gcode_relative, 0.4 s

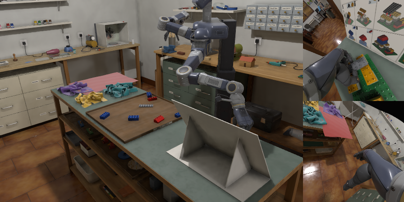R 303 -498 311, 0 0 -100, 100 0 0, 96, tips 15 -12 123, 21 106 124, 4 106 125, -13 107 122, -28 104 102. L -78 766 54, 9 1 -100, 38 -92 3, 16, tips 17 -25 107, 17 -67 108, 6 -45 63, -10 -43 56, -22 -42 51. Base. Camera 171 1853 707, 14 -91 -39, -99 -13 -5

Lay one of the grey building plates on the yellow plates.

T1 G91 G1 X0.1 Y-0.5 Z-0.2
T2 G91 G1 X0.0 Y-0.2 Z-3.2 A0.0 B0.0 C0.0 S0.6
T2 M100 (thumb) 0.1 -0.3 -1.2
T2 M100 (index) -0.2 -0.9 1.2
